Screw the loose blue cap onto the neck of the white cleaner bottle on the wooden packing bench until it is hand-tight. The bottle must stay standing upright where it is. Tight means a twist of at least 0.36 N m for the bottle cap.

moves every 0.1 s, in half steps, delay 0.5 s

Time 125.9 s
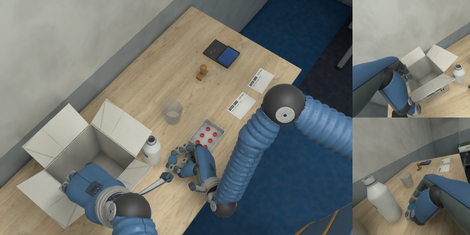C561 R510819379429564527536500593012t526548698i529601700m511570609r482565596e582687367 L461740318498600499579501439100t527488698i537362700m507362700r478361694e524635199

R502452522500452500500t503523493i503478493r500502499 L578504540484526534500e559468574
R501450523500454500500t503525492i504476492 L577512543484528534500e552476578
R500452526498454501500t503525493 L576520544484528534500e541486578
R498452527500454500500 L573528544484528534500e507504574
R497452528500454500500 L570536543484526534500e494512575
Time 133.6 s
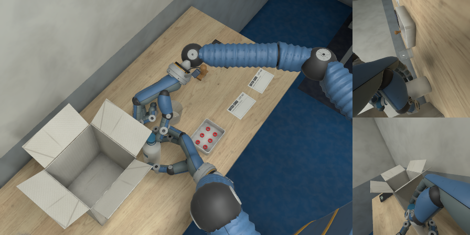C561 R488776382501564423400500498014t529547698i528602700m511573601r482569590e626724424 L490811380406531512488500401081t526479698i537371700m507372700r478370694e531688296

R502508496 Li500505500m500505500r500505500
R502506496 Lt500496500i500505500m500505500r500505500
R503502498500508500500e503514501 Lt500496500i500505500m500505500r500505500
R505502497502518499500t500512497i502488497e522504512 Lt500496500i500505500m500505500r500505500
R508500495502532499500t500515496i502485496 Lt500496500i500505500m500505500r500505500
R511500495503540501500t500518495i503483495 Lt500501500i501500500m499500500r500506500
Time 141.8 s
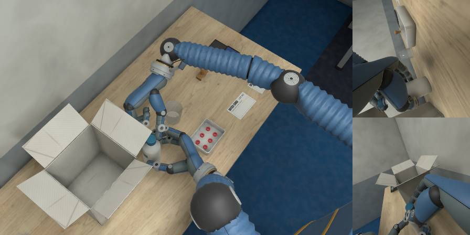C561 R487779383523564427405500470012t527548698i528602700m511569615r482565602e600728404 L490811380406531511488500401060t526469698i536383700m507383700r478384694e531688296

R512496497499544503500
R514494496499546503500m500500495r500501496
R513496494499548503500
R513494494498548501500m500501497r500502497
R512494492498548501500m500502498r500502498
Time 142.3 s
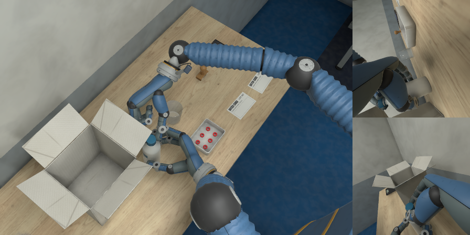C561 R487779383510565424401501487012t526548697i528601700m511570607r482566595e617724418 L490811380406531511488500401060t527469698i536383700m507383700r478384694e531688296

R512494492500548500500
R510494489501546502500
R510494486500546500500
R509494485500544500500
R509494485502542499500
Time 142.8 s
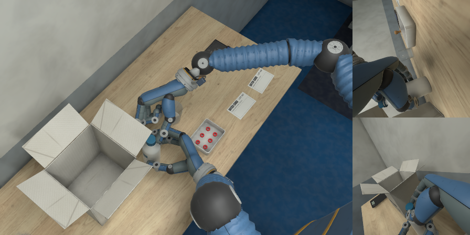C561 R488779383484564425402501521012t526548698i528601700m511571602r482568590e638715429 L490811380406531511488500401060t527469698i536383700m507383700r478384694e531688296

R509494487503542498500
R508494490502544496500
R506494491504546495500e409364368
R506494491504546495500e407384358
R505494490504546495500e406402353
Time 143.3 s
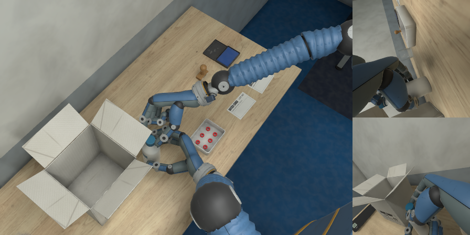C561 R489779381458563434415500553013t526548697i528602700m511572601r482569590e640689425 L490811380406531511488500401060t527469698i536383700m507383700r478385694e530688296

R504494488504544495500e409422354 L503498498500500500500
R502494489502546496500t506525493e410438356
R502494489503546498500
R501494487503546498500
R500494486503546498500
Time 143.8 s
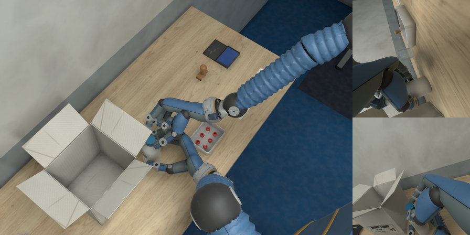C561 R490779381439563451438500578013t525548697i528602700m511572601r482569590e625661401 L490811380406531511488500401060t527469698i536383700m507383700r478385694e531688296

R500492486503546498500
R500492486502546499500t503515496i502485496
R499492487502540499500t500503499i500498499e452504400
R498494489502532499500t500499500i500501500e466512443
R497494492t501498500i500502500
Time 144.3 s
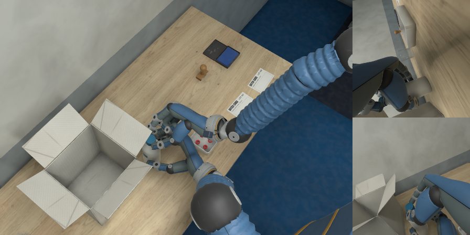C561 R490779381427563474467501594013t526548698i528601700m511572601r482569590e609649372 L490811380406531511488500401060t526469698i536383700m507383700r478384694e531688296

Rt501497500i499503500
Rt501497500i499504500
Rt501497500
Ri500501500
Rm500499505r500498505
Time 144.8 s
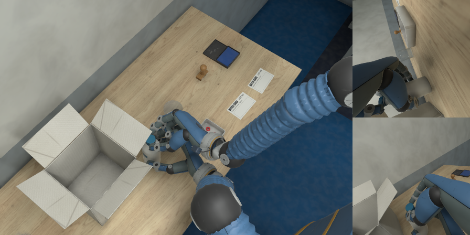C561 R490779381423564495493500600016t524545698i528603700m511572601r482569590e601648353 L490811380406531511488500401060t526469698i536383700m507383700r478384694e531688296

Ri500501500m499499509r500498508
R502498499500496500500t501500500m499499509r500498508
R501498502500488500500m499499512r500499509
R500496504500478500500r500499508
R500496507500466500500m500500507r500499507
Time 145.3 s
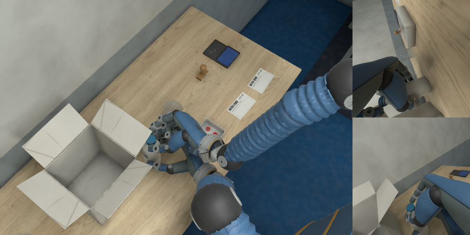C561 R490779380424564495493500600022t526542698i528607700m511572602r482568591e601648353 L490811380406531511488500401060t526469698i536383700m507383700r478384694e531688296

R501496509500458500500m500501504
R501498509498454501500
R501496509498452501500
R501496509498454501500
R500496507500452500500
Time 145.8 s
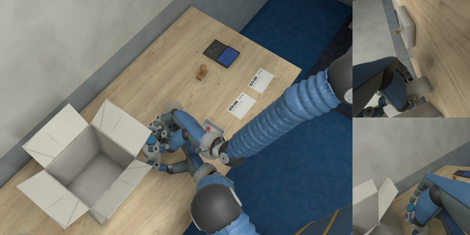C561 R489779380425564487483499599021t526542698i528609700m511569617r482565605e604648360 L490811380406531511488500401060t526469698i536383700m507383700r478384694e531688296

R497496507498452501500
R497496507498452501500
R498494508499454503500
R498494508499454503500
R497496507499454503500
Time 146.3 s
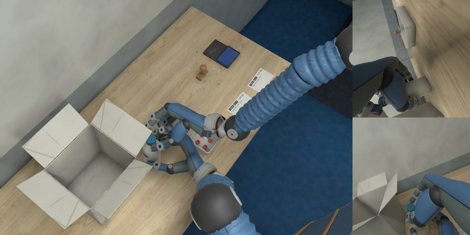C561 R489779381433565463452500587022t526542698i528609700m511570619r482565606e616653386 L490811380406531511488499401060t526469698i536383700m507383700r478384694e531688296

R495496508499454503500
R495496510499456503500
R494494513499458503500e551690591
R495494515499458503500e530688566
R493494512499456506500 L500498496
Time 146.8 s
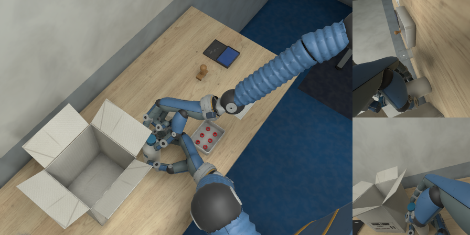C561 R489779380451565442424501565022t526542698i528609700m511570620r482565606e632670412 L490811380406531511488500401060t526469698i536383700m507383700r478384694e531688296

R494496509499456506500
R494496506496456505500
R492496503496456505500
R491496496495456503500 L501498497
R490496495497456502500
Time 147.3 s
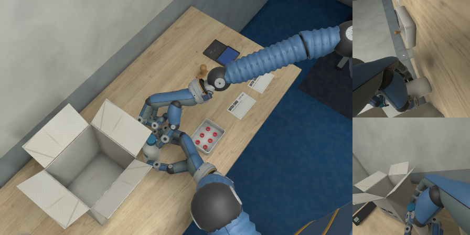C561 R488779382474566430407502537022t526542698i528609700m511570620r482565606e641702428 L490811380406531511488500401060t526469698i536383700m507383700r478384694e531688296

R491496494498456501500
R491496494498458501500
R493496493498460501500t500501500i500498500
R495496492500464500500t500504500i500495500
R498494489500470500500
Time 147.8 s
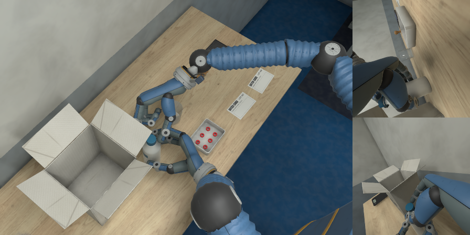C561 R488779383497565424400501504022t526542698i528609700m511570620r482565606e629721425 L490811380406531511488500401060t526469698i536383700m507383700r478384694e531688296

R501494487502476499500t500504500i500495500
Rt500503500i501495500
Rt500498500i500498500
Rt500506499i501493498m500500499r500500499
R507496493500500500500t501516496i502485495m500499495r500500495
